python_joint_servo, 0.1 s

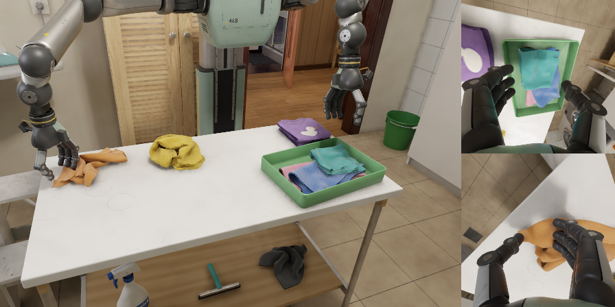R joints 96 73 -125 54 -68 18 -66, 415 -715 838, -2 1 -100, -77 64 3, 48, tips 0 -33 145, 23 32 147, 0 33 147, -23 33 147. L joints 112 19 -121 89 -62 10 -19, 627 106 966, 20 -1 -98, 98 1 20, 79, tips 0 49 145, 23 -48 146, 0 -48 146, -23 -48 146. Torso joints 733. Base. Camera 1327 -592 1374, -78 36 -51, 40 92 3
right.servo_j([1.677, 1.282, -2.174, 0.947, -1.193, 0.316, -1.159])
right.gripper.move(0.048)
right.move_thumb(0.000, -0.033, 0.145)
right.move_index(0.023, 0.032, 0.147)
right.move_middle(0.000, 0.033, 0.147)
right.move_ring(-0.023, 0.033, 0.147)
left.servo_j([1.956, 0.323, -2.111, 1.549, -1.083, 0.181, -0.337])
left.gripper.move(0.079)
left.move_thumb(0.000, 0.049, 0.145)
left.move_index(0.023, -0.048, 0.146)
left.move_middle(0.000, -0.048, 0.146)
left.move_ring(-0.023, -0.048, 0.146)
torso.move(0.733)
base.move(0.000, 0.000, 0.000)

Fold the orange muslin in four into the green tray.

right.servo_j([1.646, 1.269, -2.175, 0.939, -1.173, 0.332, -1.158])
right.move_thumb(0.000, -0.034, 0.145)
right.move_index(0.023, 0.031, 0.147)
right.move_middle(0.000, 0.032, 0.147)
right.move_ring(-0.023, 0.031, 0.147)
left.servo_j([1.956, 0.324, -2.111, 1.550, -1.084, 0.181, -0.336])
left.gripper.move(0.080)
left.move_thumb(0.000, 0.050, 0.145)
